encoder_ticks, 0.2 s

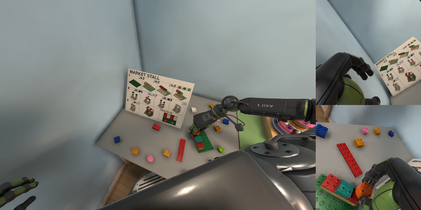R joints 33 93 -68 118 -60 44 97, 268 -323 84, 0 1 -100, 12 99 1, 23, tips 15 29 124, 24 67 125, 7 67 125, -11 43 56, -22 42 51. L joints 54 133 -110 135 23 58 29, 198 302 271, 55 -54 -64, -45 46 -77, 42, tips 15 -18 124, 24 -76 126, 6 -75 125, -10 -40 66, -21 -39 59. Torso joints 413. Base. Head -19 51. Camera 91 -25 637, 60 -21 -77, -32 -95 0
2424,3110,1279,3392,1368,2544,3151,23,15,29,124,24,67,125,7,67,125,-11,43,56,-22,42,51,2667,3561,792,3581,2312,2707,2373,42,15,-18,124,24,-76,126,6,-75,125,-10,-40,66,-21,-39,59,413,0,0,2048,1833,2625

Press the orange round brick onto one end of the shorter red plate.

2423,3099,1280,3376,1364,2556,3148,8,19,64,108,21,47,118,6,48,117,-11,44,55,-21,41,52,2667,3561,792,3581,2312,2707,2373,43,15,-18,124,24,-76,126,6,-75,125,-10,-40,66,-21,-39,58,413,0,0,2048,1833,2625
